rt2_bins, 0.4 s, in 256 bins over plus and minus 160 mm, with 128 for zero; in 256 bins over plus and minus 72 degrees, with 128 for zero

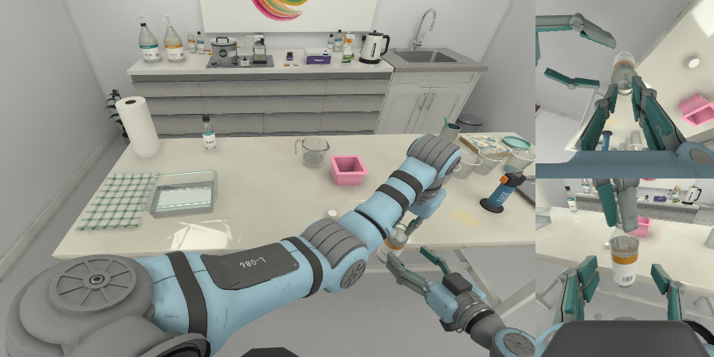R 559 39 112, 52 81 -28, 85 -53 5, 82. L 581 85 177, 25 -3 -97, 15 99 1, 22. Camera 83 58 647, 56 52 -65, 68 -73 0

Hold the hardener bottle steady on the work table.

0 134 138 125 128 128 128 81 128 128 128 128 128 128 253
